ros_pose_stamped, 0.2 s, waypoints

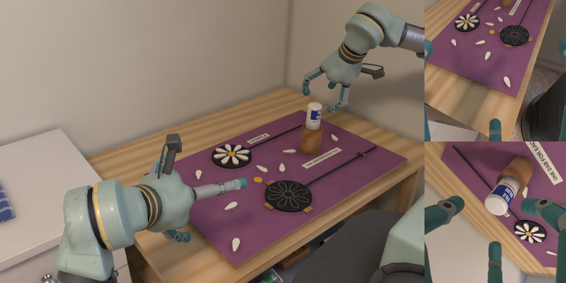R 502 -386 1001, 47 -17 -87, -11 96 -25, 71, tips 0 -48 147, 36 21 147, -36 21 147. L 417 126 1015, 29 -83 -48, -78 -49 39, 142, tips 0 82 147, 71 -41 147, -71 -41 147. Base. Camera 12 445 1430, 64 -57 -52, -68 -73 -3
right_pose: {position: {x: 0.5023, y: -0.3862, z: 1.0013}, orientation: {x: -0.082, y: 0.963, z: -0.110, w: 0.234}}
right_gripper: {position: 0.0712}
right_thumb: {thumb_x: 0.0000, thumb_y: -0.0477, thumb_z: 0.1468}
right_index: {index_x: 0.0361, index_y: 0.0206, index_z: 0.1469}
right_middle: {middle_x: -0.0361, middle_y: 0.0206, middle_z: 0.1469}
left_pose: {position: {x: 0.4170, y: 0.1257, z: 1.0153}, orientation: {x: 0.796, y: -0.327, z: 0.336, w: 0.382}}
left_gripper: {position: 0.1421}
left_thumb: {thumb_x: 0.0000, thumb_y: 0.0820, thumb_z: 0.1466}
left_index: {index_x: 0.0711, index_y: -0.0410, index_z: 0.1465}
left_middle: {middle_x: -0.0711, middle_y: -0.0411, middle_z: 0.1465}
base: {forward: 0.0000, left: 0.0000, turn_left: 0.000}

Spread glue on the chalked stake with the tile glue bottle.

right_pose: {position: {x: 0.5021, y: -0.3857, z: 1.0008}, orientation: {x: -0.082, y: 0.962, z: -0.110, w: 0.234}}
right_gripper: {position: 0.0519}
right_thumb: {thumb_x: 0.0000, thumb_y: -0.0397, thumb_z: 0.1458}
right_index: {index_x: 0.0231, index_y: 0.0136, index_z: 0.1439}
right_middle: {middle_x: -0.0231, middle_y: 0.0136, middle_z: 0.1439}
left_pose: {position: {x: 0.4167, y: 0.1259, z: 1.0152}, orientation: {x: 0.796, y: -0.327, z: 0.336, w: 0.382}}
base: {forward: -0.0001, left: 0.0000, turn_left: 0.000}
